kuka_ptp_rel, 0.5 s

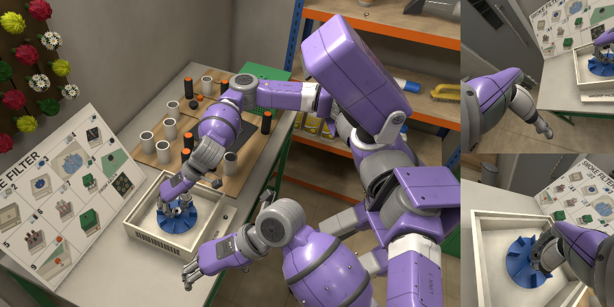R joints 115 27 -87 96 53 -71 61, 597 -11 54, -1 0 -100, 97 23 -1, 18, tips 14 30 124, 24 63 126, 6 62 125, -10 40 61. L joints 125 68 -70 120 74 -86 50, 504 253 202, 0 0 -100, -100 0 0, 96, tips 15 12 123, 21 -106 124, 4 -106 125, -13 -107 122. Torso joints 364. Base. Camera 536 566 882, -11 -69 -72, -99 11 4

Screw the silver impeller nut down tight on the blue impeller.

R: PTP_REL {A1 1.73, A2 -20.70, A3 -1.91, A4 -23.38, A5 2.83, A6 -33.91, A7 51.47}
R: GRIP(2.8)
R: SET_thumb({thumb_x 0.4, thumb_y 1.8, thumb_z -1.0})
R: SET_ring({ring_x 0.0, ring_y 1.8, ring_z -4.3})
L: PTP_REL {A1 -0.03, A2 -0.12, A3 -0.04, A4 -0.09, A5 -0.06, A6 -0.01, A7 0.02}
